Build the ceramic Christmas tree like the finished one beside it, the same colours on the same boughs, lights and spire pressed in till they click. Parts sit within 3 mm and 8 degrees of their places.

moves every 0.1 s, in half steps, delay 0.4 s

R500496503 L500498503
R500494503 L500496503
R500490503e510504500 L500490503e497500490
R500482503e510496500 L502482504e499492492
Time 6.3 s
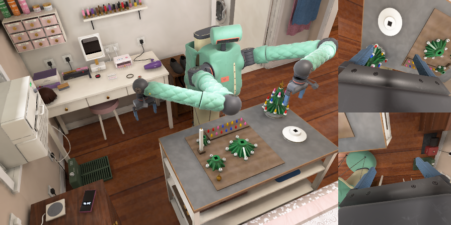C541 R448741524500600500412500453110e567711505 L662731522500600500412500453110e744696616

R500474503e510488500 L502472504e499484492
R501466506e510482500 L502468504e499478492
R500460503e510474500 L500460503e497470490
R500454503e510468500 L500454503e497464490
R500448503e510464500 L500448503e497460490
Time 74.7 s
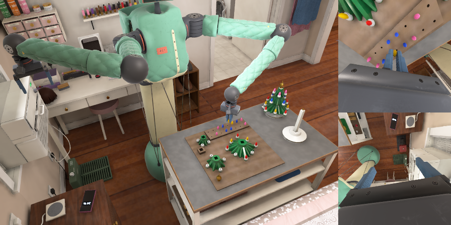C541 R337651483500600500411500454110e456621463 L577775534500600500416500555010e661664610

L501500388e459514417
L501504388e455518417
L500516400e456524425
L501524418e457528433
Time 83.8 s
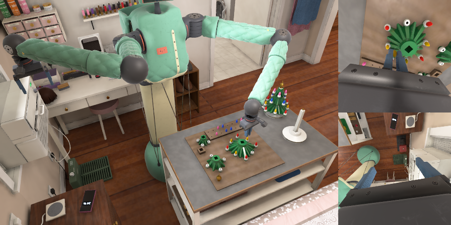C541 R337651483500600500411500454110e455621463 L598773497500600501415500447010e657667600

L503518492
hold
L500500503
hold
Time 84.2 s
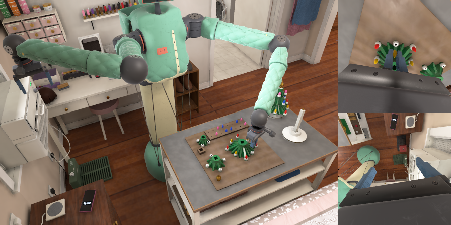C541 R337651482500600500411500454110e455621463 L602778482499600501424500435010e652671588

hold
hold
hold
L502496504
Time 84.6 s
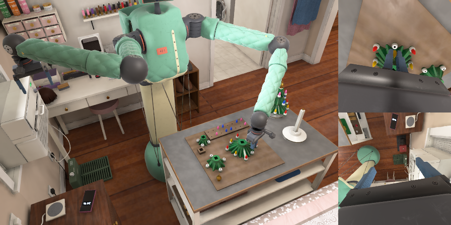C541 R337651483500600500411500454110e455621463 L602779481500600500424500435010e651673587

L502496504
hold
hold
hold
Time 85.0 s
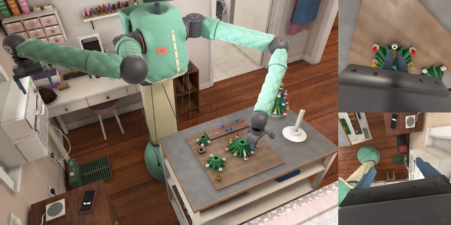C541 R337651482500600500411500454110e455621463 L602780481500600500424500435010e651673587

L500510500
L500522500
L499526502
L499524502
L500520503
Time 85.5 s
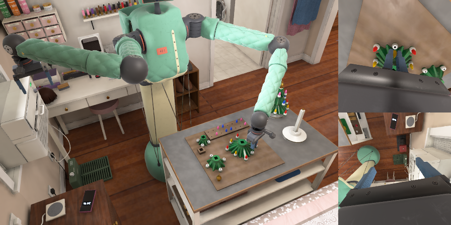C541 R337651483500600500411500454110e455621463 L602779481500600500424500435010e651673587

L500516503
L500508503
hold
hold
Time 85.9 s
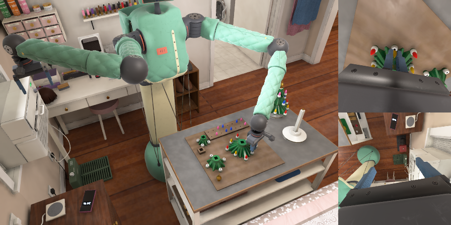C541 R337651482500600500411500454110e455621463 L602785481500600500424500435010e650676586

hold
L500520503e489512484
L500534503
L500530503
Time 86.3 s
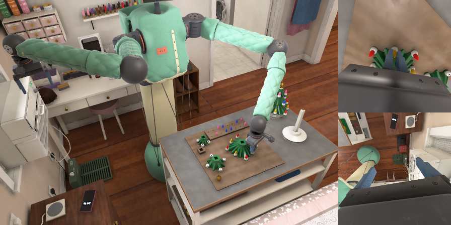C541 R337651483500600500411500454110e455621463 L602786481500600500424500435010e650677586

L500524503
L500512503
L500500503500500500513
L500498503
